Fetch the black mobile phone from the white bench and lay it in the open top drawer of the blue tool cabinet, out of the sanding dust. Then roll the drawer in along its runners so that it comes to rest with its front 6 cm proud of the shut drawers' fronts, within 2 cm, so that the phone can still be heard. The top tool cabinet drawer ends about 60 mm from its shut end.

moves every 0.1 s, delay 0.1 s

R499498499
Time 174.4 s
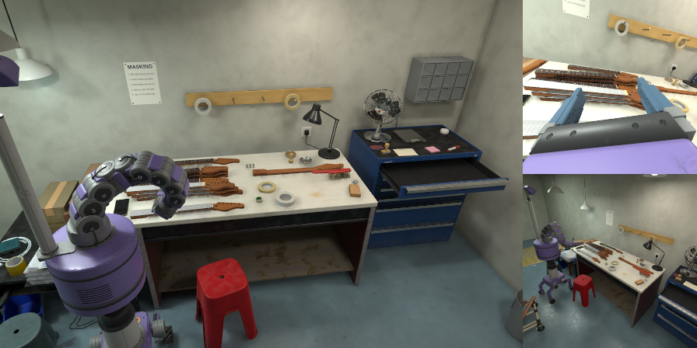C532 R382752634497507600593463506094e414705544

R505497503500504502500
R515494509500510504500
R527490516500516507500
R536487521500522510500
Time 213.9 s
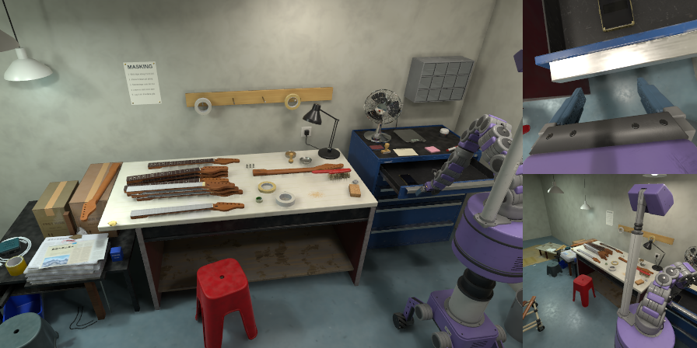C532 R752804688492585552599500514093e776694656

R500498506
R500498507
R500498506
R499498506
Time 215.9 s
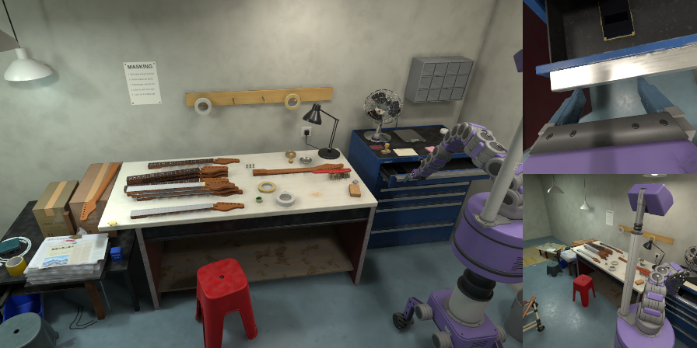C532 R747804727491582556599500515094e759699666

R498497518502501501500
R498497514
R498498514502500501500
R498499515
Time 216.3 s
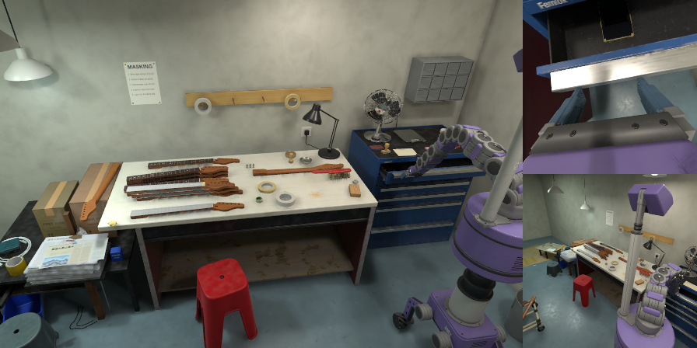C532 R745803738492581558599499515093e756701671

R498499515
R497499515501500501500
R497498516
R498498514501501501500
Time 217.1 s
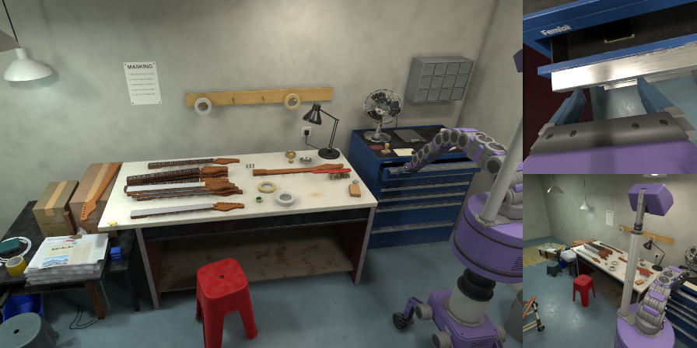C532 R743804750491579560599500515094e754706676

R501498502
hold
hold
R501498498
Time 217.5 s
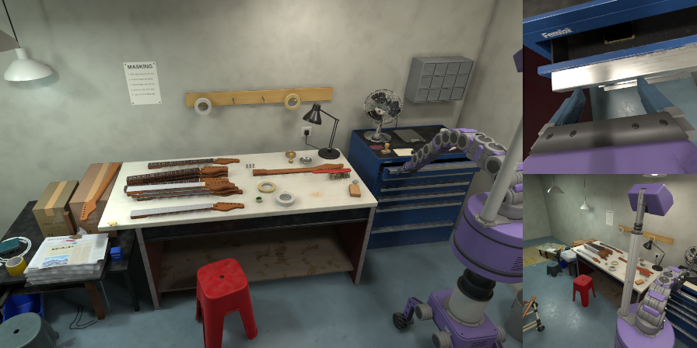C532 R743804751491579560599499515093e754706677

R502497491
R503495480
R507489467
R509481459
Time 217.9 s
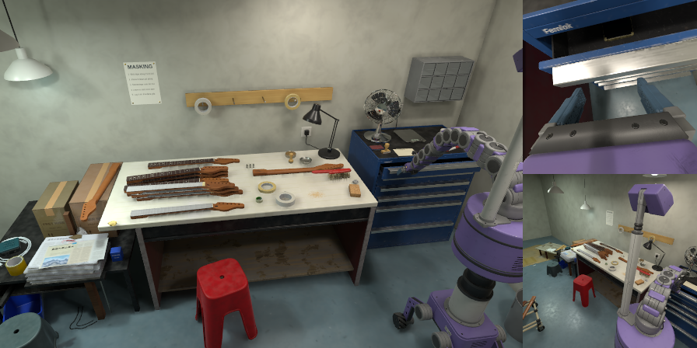C532 R743803747491579561599500515093e754703675

R508471460499501500500
R505463466497501500500e515458483
R504459470
R503459469496500501500
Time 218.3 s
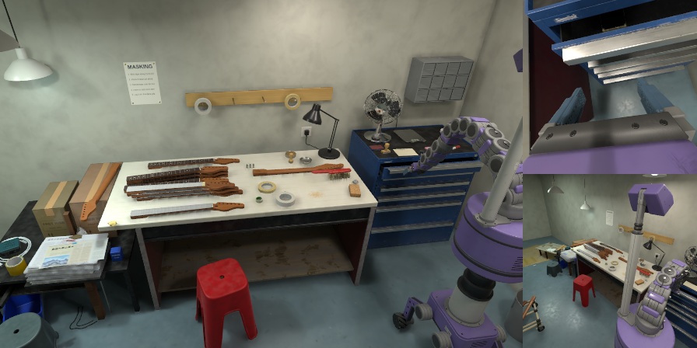C532 R746792731492579560599500514093e759687668

R505466476
R504475485498500500500e505476490
R502488491
hold
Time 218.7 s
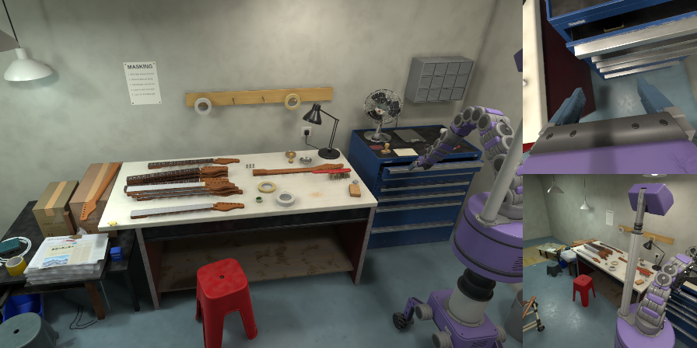C532 R747777721491581558599501513093e764672662

R501498500
hold
hold
hold
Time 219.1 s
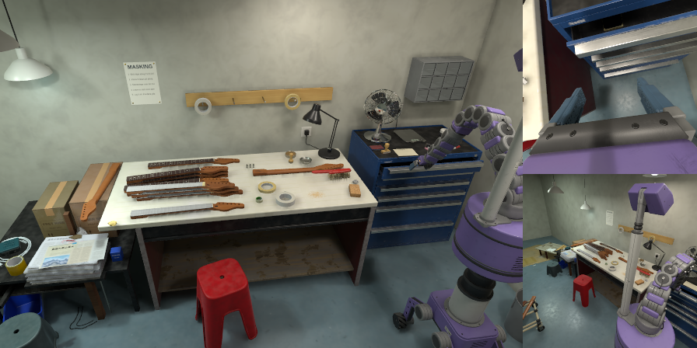C532 R747776720492581557599501514093e764671661

hold
hold
hold
hold
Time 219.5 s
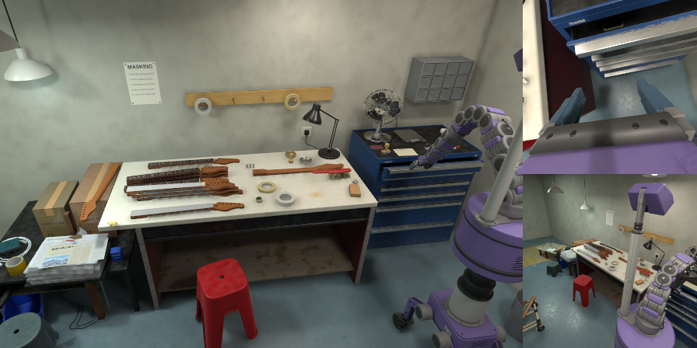C532 R747776720492582557599501514093e764671661

hold
hold
hold
hold
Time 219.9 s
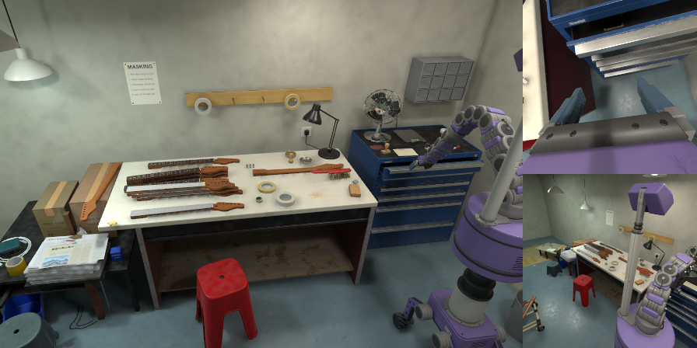C532 R747776720492582557599501514093e764671661

done
